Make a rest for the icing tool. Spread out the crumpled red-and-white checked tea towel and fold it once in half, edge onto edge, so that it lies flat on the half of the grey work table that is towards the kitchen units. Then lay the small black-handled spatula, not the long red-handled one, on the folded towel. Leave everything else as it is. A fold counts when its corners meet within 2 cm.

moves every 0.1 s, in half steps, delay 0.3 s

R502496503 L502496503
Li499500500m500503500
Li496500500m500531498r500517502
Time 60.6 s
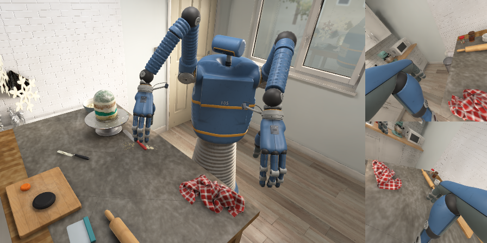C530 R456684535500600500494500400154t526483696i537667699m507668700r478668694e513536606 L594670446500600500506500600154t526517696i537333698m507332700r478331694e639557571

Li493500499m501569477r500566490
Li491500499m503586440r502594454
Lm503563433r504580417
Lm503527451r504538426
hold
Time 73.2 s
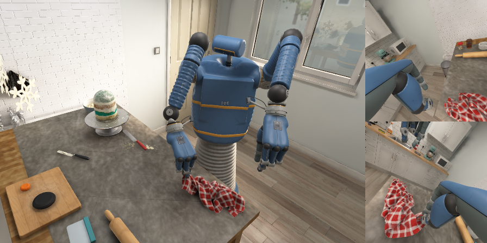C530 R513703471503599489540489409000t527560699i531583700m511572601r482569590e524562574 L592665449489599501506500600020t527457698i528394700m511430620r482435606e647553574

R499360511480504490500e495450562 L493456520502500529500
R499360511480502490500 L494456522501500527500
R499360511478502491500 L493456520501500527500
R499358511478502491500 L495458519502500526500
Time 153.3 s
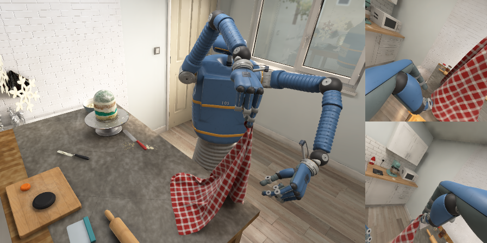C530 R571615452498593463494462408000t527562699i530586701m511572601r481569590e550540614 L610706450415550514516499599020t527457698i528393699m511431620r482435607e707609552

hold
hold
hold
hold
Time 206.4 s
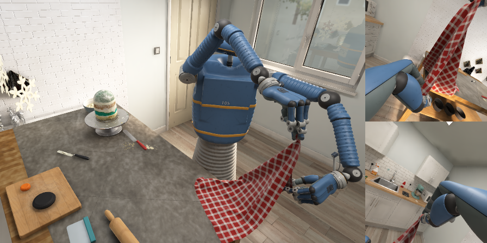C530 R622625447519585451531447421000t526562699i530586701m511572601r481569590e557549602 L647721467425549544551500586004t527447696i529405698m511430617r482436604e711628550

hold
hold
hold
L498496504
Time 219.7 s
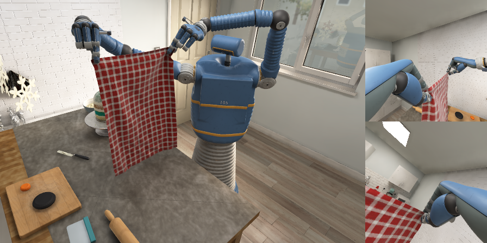C530 R411571490526571434526429434000t526562699i530586701m511572601r481569590e408599642 L487574557440569459498550587000t527440699i532415701m511428601r481431590e638535603

hold
hold
hold
hold
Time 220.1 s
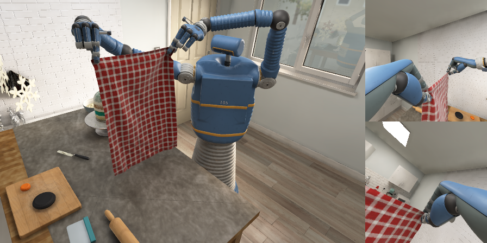C530 R411571490526571434526429434000t526562699i530586701m511572601r481569590e408599642 L487574557440569459498550587000t527440699i532415701m511428601r481431590e638535603

hold
hold
hold
R509500498 L507500500
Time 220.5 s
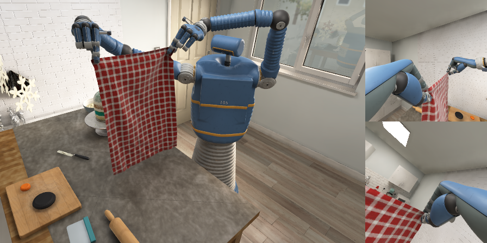C530 R411571490526571434526429434000t526562699i530586701m511572601r481569590e408599642 L487574557440569459498550587000t527440699i532415701m511428601r481431590e638535603

R514504495 L514504495
R523512485500502500500 L522514483500498497500
R532520473 L532520473
R544530459498504501500 L542532460502498496500
R554540449498506501500 L551540448502500496500
R564548438498508501500 L561548435502498496500
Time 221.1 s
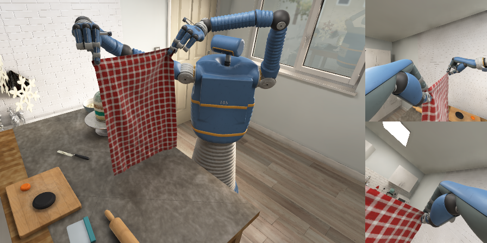C530 R412572489526571434525429434000t526562699i530586701m511572601r481569590e408600642 L488575556440569459498550587000t527440699i532415701m511428601r481431590e639535603

R572554432 L568554430502498493500
R577558426498508501500 L573556424502498493500
R579560422497508500500 L574558423504498492500
R582562419497510500500 L576562419504498492500
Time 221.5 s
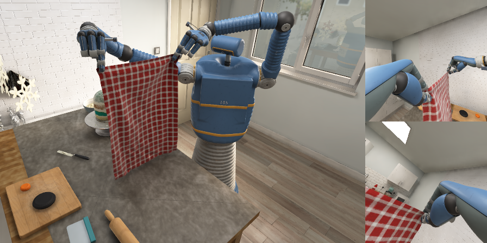C530 R419578481524571434524430433000t526562699i530586701m511572601r481569590e408599640 L495581548442570459499549587000t527440699i532415701m511428601r481431590e645536598

R583564418497510500500 L578564417503496490500
R587564416498510501500 L579564416503496490500e543534447
R587566413498510501500 L581564415503496490500
R589566412498510501500 L583564414503496490500
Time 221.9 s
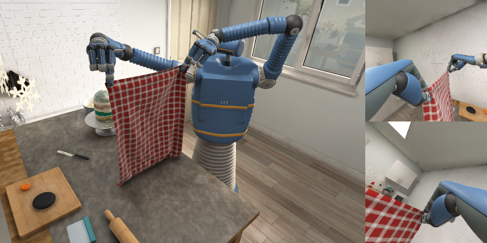C530 R431588467521571433521430432000t526562699i530586701m511572601r481569590e410597636 L507591535445573460500548588000t527440699i532415701m511428601r481431590e654540591

R590568411497510500500 L585568410504496492500
R591570412497510500500 L583568411503496490500
R590570411498510501500 L585566410504496492500
R592568409498510501500 L584566413503496490500e545546453
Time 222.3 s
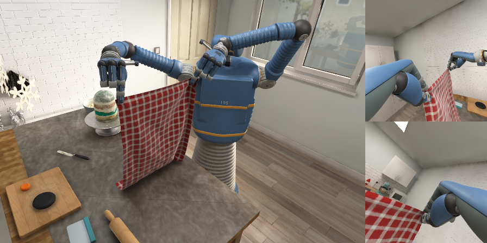C530 R444599453517571432517430431000t526562699i530586701m511572601r481569590e415590627 L520603520449576460501547588000t527440699i532415701m511428601r481431590e663544584

R592568409498510501500 L586566411503496490500
R592568409498512501500 L586568411503496490500
R589570409498512501500 L585568410503498490500
R586572411498512501500 L580572413503498490500
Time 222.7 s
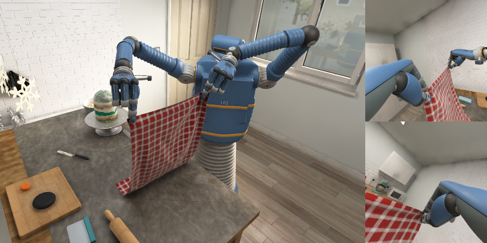C530 R458611438514571431514430430000t526562699i530586701m511572601r481569590e426580614 L533614505454580461502545589000t527440699i532415701m511428601r481431590e672550578

R584578415497512502500 L577576416503496490500
R579588422497512502500 L572586422503496490500e520554454
R574596428497514502500 L566592429503496490500e516556452
R567604433498514501500 L561600435503496490500e509560450
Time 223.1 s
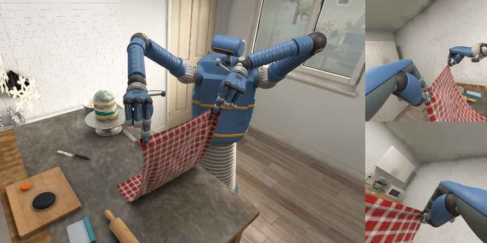C530 R470622424511571431510430430000t526562699i530586701m511572601r481569590e443572597 L545625492458582462503543590000t527440699i532415701m511428601r481431590e681557572

R565610437500514503500 L556608439503496490500e502560450
R562614440500514503500 L555610443503496490500e498562451
R561618441500514503500 L553614444503496490500e495564451
R561618441498514501500 L555614443501496489500e493564452
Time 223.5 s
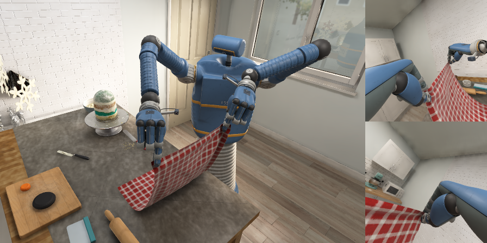C530 R483639410507571430505429429000t526562699i530586701m511572601r481569590e461572581 L557641478464586464504540591000t527439699i532415701m511428601r481431590e685565566

R561618441497514502500 L553614444501496489500e491566452
R562618442497514502500 L552616443501496489500e489568453
R560618444497514502500 L552614443503496490500e487570454
R559616445498514501500 L551614445503496490500e486572455
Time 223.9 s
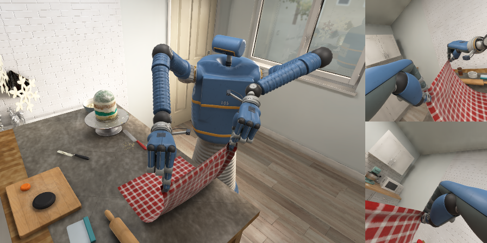C530 R492658399502571430501430429000t526562699i530586701m511572601r481569590e478581566 L566660468470589465505538592000t527439699i532415701m511428601r481431590e686573560

R557614446498512501500 L550610447503496490500e487574457
R552606450498510501500 L546604452501496492500
R549598455497510502500 L541596456501496494500
R542588463 L535584463499498496500
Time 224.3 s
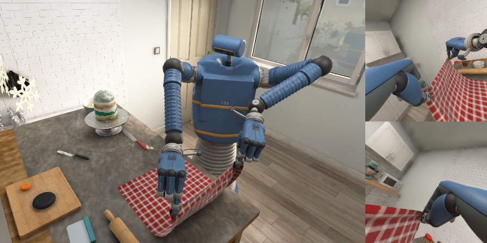C530 R501678389497571430496430429000t526562699i530586701m511572601r481569590e493596554 L575680458476591466506536593000t527439699i532415701m511428601r481431590e685583554

R535576470 L530574470
R527562479 L524560479
R519546485 L518546484e497552480
R512532493 L513532490e495542484
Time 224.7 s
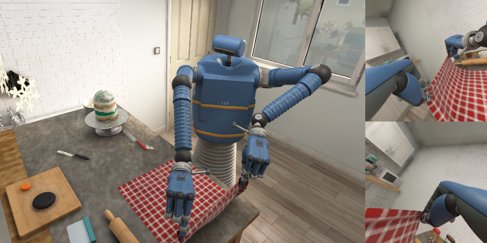C530 R508696381493571430493430429000t526562699i530586701m511572601r481569590e505616547 L582697450480592468506534594000t527439699i532415701m511428601r481431590e684592549

R508520497 L508520494e492534486
Le491526489
hold
hold
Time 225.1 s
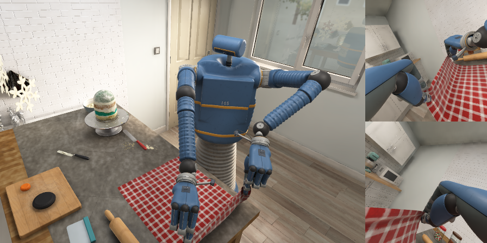C530 R513705377492571430493429430000t526562699i530586701m511572601r481569590e509629545 L585706446481593467506534594000t527439699i532415701m511428601r481431590e685599546

hold
hold
hold
hold
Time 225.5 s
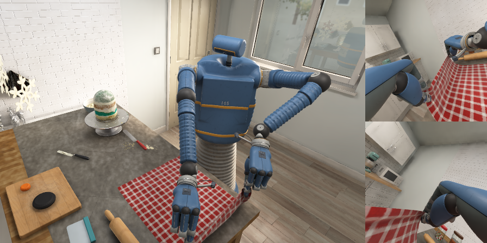C530 R513707376492570429493429430000t526562699i530586701m511572601r481569590e510632545 L586708446481592467506535594000t527439699i532415701m511428601r481431590e686601546

hold
R489486516 L494488512
R478474527503498500500 L486478521501502502500
R460450546504496499500 L469458542504504505500
R442430562507494500500 L455440557503506508500
R430416576507492500500 L444426571505508509500
R423410584510492500500 L437420576505510509500e495462514
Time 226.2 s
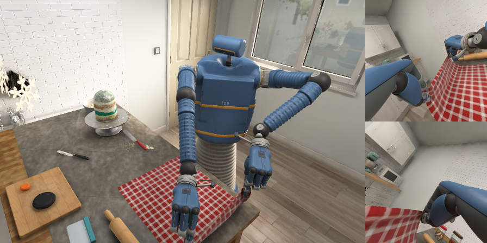C530 R512706377492570429493429430000t526562699i530586701m511572601r481569590e509630545 L585707446480592467506535594000t527439699i532415701m511428601r481431590e686600546

R423408587512490499500 L436420577506510511500
R425408586512490499500 L436420577506510511500
R425408586512490499500 L437420579507510512500
R426410587512490499500 L435422580507512512500
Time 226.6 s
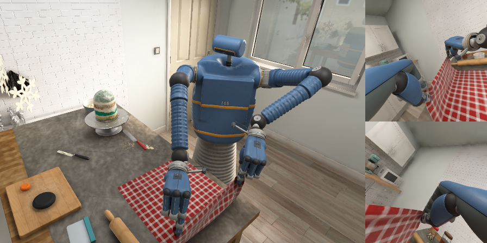C530 R502695388494572430495430429000t526562699i530586701m511572601r481569590e498608550 L577697456475592469508534594000t527439699i532415701m511428601r481431590e686593549

R423418590513490500500 L433428584507512512500e490472513
R419430595513488500500 L429440588507512512500e488482507
R416446600513488500500 L422454595505514514500
R411464604512488499500 L419470598507514515500
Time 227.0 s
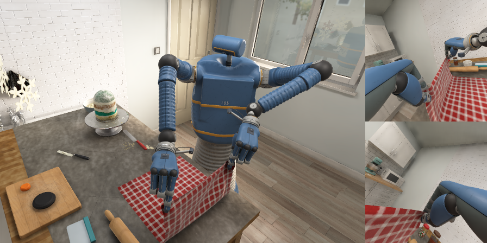C530 R490681402497575434499433425000t526562699i530586701m511572601r481569590e483588560 L566684469467591473510531594000t527439699i532415701m511428601r481431590e686586552

R412488603512488499500 L422490598507514515500
R416514600512488499500 L427510592507512515500
R421542594512488499500 L435534583505512514500e476554465
R425564590510488500500 L440552576505510514500e474568460
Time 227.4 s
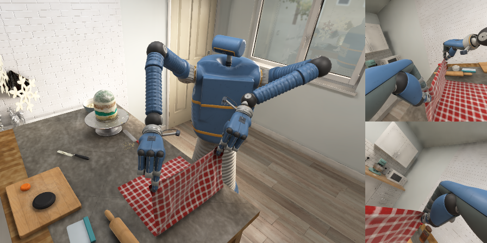C530 R477671417500578438504438422000t526562699i530586701m511572601r481569590e465577575 L553676483460589478515530594000t527439699i532415701m511428601r481431590e684582554

R427578586509490498500 L444564571506510511500e471580456
R430586586509490498500 L444570571506510511500e467584457
R432588585509490498500 L442576572506510511500
R433590584509490498500 L443584574504510512500
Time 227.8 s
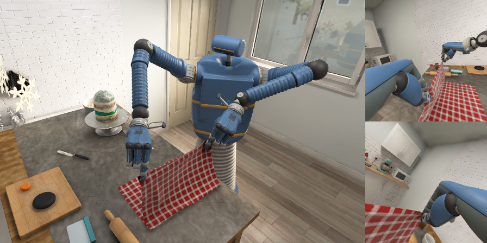C530 R463676433504582442508442419000t526562699i530586701m511572601r481569590e445579588 L540679498452586483518528594000t527439699i532415701m511428601r481431590e680588550

R435594580507492500500 L443592574504510512500
R440598576507492500500 L445598573504510512500e456616463
R445596570 L448596567505508509500e453616468
R450590566504494499500e429632562 L452592562505506509500e451610475
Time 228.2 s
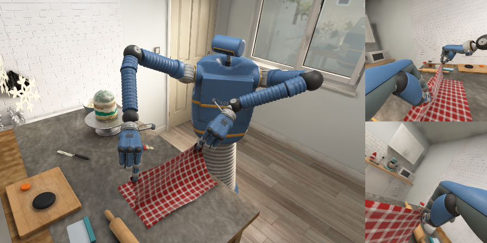C530 R452691446507584446513446417000t526562699i530586701m511572601r481569590e428591599 L530691509447584488521527594000t527439699i532415701m511428601r481431590e674600543

R455584563e441624558 L455586557e450600481
R458580560e453612551 L459584554502504506500
R460576556502498499500 L461582550
R465572552 L464578548501504504500
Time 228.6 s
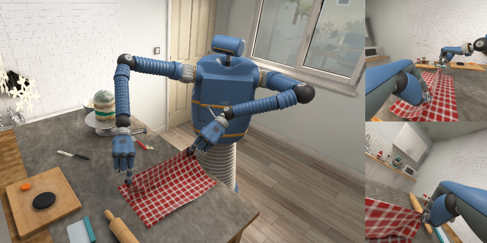C530 R442707457508586449516449416000t526562699i530586701m511572601r481569590e415608609 L521707520442581492524526593000t527439699i532415701m511428601r481431590e667618538

R468564547 L469570544
R473558544502500499500 L470560540
R480546536 L476546534
R483538531 L480536530
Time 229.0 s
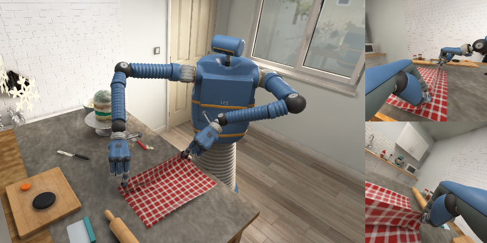C530 R434720465509586450517450415000t526562699i530586701m511572601r481569590e408623619 L513721528440580494525526593000t527439699i532415701m511428601r481431590e659632536

R488526524 L485526524
R492518519 L491518517
L496510508
L499504506
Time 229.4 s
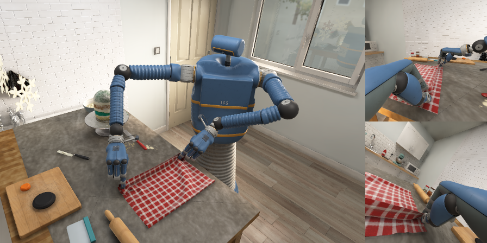C530 R429729471510586451517450415000t526562699i530586701m511572601r481569590e407627621 L508730534439579495526526593000t527439699i532415701m511428601r481431590e652641536

hold
R504496502
hold
hold
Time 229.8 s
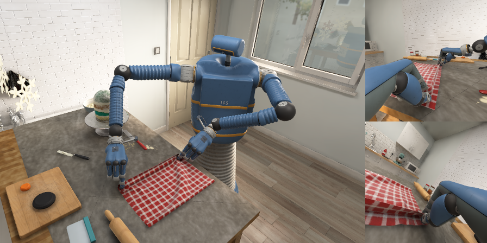C530 R428732473510586451517450415000t526562699i530586701m511572601r481569590e407628622 L507733536439579495526526593000t527439699i532415701m511428601r481431590e650643537

R509488498 L508486497
R514474492 L513474490e516486498
R524450479 L524452479e526466498
R533430467 L534432469e542448496
R545412453e513476467 L545412453e557424502
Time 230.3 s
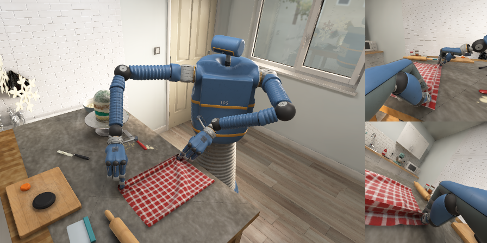C530 R428732473510587451517450415000t526562699i530586701m511572601r481569590e407627622 L507733536439579495526526593000t527439699i532415701m511428601r481431590e650643537

R555400443 L553400444e565410503
R562394437 L561396435e575406508
R570390431 L568394430e584404514
R575390427 L570394426e586408520
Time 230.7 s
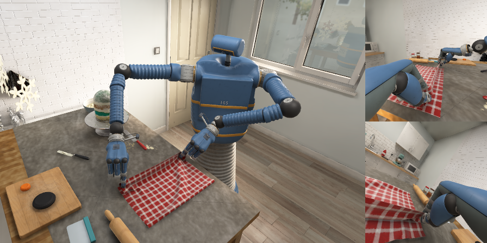C530 R431725469510587451517450415000t526562699i530586701m511572601r481569590e407624621 L510726532439579495526526593000t527439699i532415701m511428601r481431590e656636536

R576390424 L572392422e585410525
R573390424 L573392424e580408532
R573392424 L573392424e575410536
R576392424 L573394424e566410540
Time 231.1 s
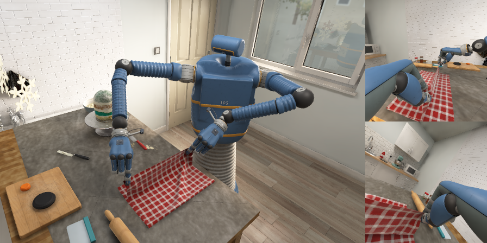C530 R442707457511587451517450415000t526562699i530586701m511572601r481569590e413613612 L521708520439579495526526593000t527439699i532415701m511428601r481431590e670620538

R577394423 L573398424e560416542
R577398420 L573402421e554422544
R579400419497502502500 L574408423e547428545
R579402419 L573410424e539430544
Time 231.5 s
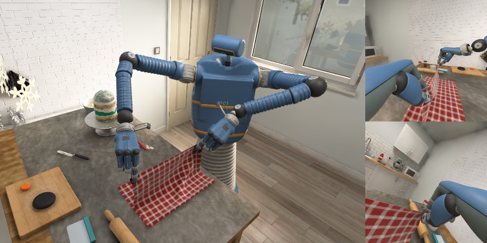C530 R452693446511587452517451415000t526562699i530586701m511572601r481569590e423599601 L531693509439579495526525593000t527439699i532415701m511428601r481431590e684605544

R579402419 L573414424e529428544
R574408423 L568418430e516432541
R564422433 L559430439e507440535
R543448457 L538454461e497464520
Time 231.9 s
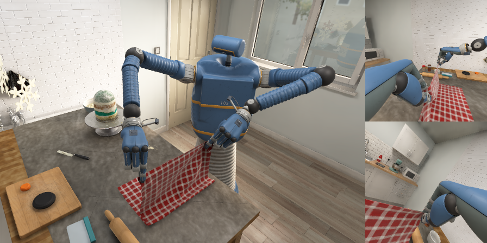C530 R465675431510587452517451414000t526562699i530586701m511572601r481569590e435591591 L544677494439579496526525593000t527439699i532415701m511428601r481431590e694592552

R518478484496500501500 L516484488
R488516517 L489518519
R464546542 L467548543
R451568561 L452568559
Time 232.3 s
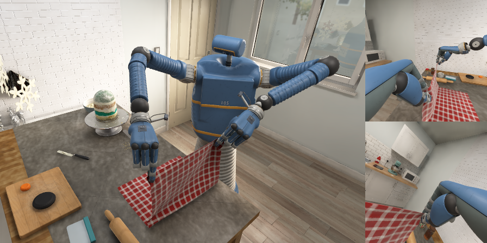C530 R476662419509587452517451414000t526562699i530586701m511572601r481569590e445588582 L553665483439579496526525593000t527439699i532415701m511428601r481431590e698582559

R447580569 L447578566
R446586574 L445584570
R446588574 L445586570e460590448
R446592577 L444586571e454592450
